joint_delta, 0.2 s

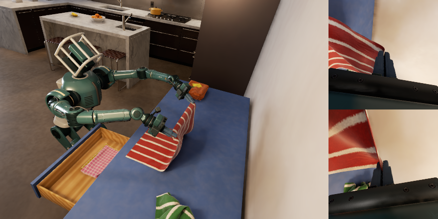R joints 111 29 -103 55 -106 36 -53, 782 -233 1116, 92 9 -37, 38 0 93, 2. L joints 104 21 -90 45 -75 32 91, 783 118 1112, 82 -47 -33, 37 0 93, 2. Torso joints 271. Base. Camera 938 -928 1761, -25 78 -57, 93 37 10

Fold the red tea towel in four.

R490522482532474482536498 L496519465543484470543498
